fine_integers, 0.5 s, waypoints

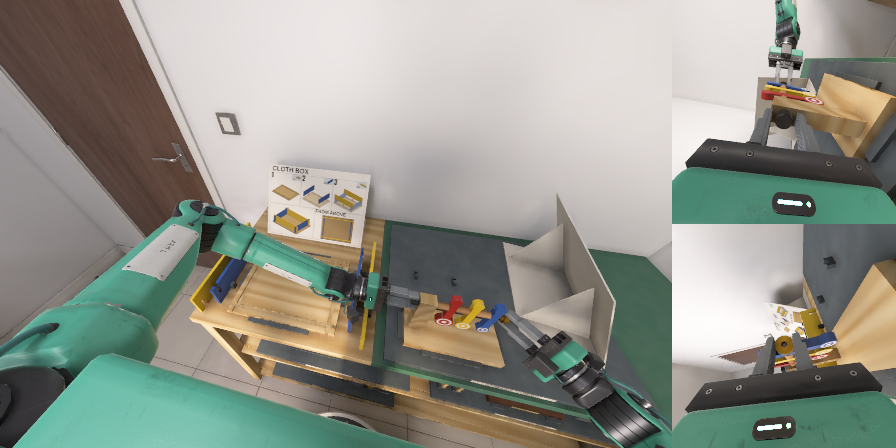R 462 -341 174, 76 64 -7, -9 0 -100, 25. L 464 -114 172, -2 -100 0, -3 0 -100, 35. Base. Camera 135 16 720, 71 16 -68, 22 -98 0
46235,-34060,17385,-15006,7491,-6187,2505,46405,-11354,17178,66,-21990,21928,3463,0,0,0

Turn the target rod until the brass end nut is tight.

46203,-34045,17458,-14969,7493,-6189,0,46379,-11328,17207,9896,-14889,14585,3463,-9,10,-1
